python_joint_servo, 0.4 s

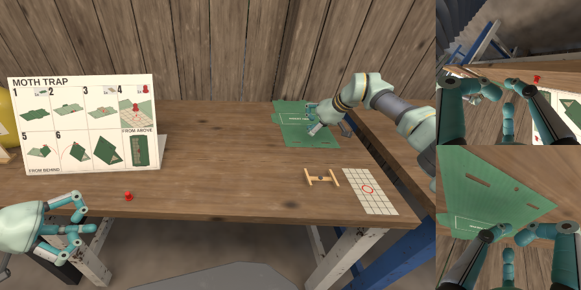R joints 79 55 -74 55 -110 74 81, 667 -501 54, 48 14 -86, 19 95 26, 10, tips 0 0 146, 17 9 108, -17 10 108. L joints 52 74 -56 127 -91 60 99, 397 199 82, 18 -72 -67, 34 68 -64, 10, tips 0 0 147, 17 -9 109, -17 -9 108. Torso joints 248. Base. Camera 108 -20 513, 75 -17 -64, -22 -97 0
right.servo_j([1.380, 0.957, -1.296, 0.958, -1.926, 1.294, 1.418])
right.gripper.move(0.010)
right.move_thumb(0.000, 0.000, 0.146)
right.move_index(0.017, 0.009, 0.108)
right.move_middle(-0.017, 0.010, 0.108)
left.servo_j([0.913, 1.298, -0.985, 2.217, -1.580, 1.040, 1.733])
left.gripper.move(0.010)
left.move_thumb(0.000, 0.000, 0.147)
left.move_index(0.017, -0.009, 0.109)
left.move_middle(-0.017, -0.009, 0.108)
torso.move(0.248)
base.move(0.000, 0.000, 0.000)

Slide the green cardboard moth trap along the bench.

right.servo_j([1.394, 0.921, -1.293, 0.839, -1.906, 1.302, 1.325])
right.move_thumb(0.000, -0.001, 0.147)
left.move_thumb(0.000, 0.000, 0.146)
left.move_index(0.017, -0.010, 0.109)
left.move_middle(-0.017, -0.010, 0.109)
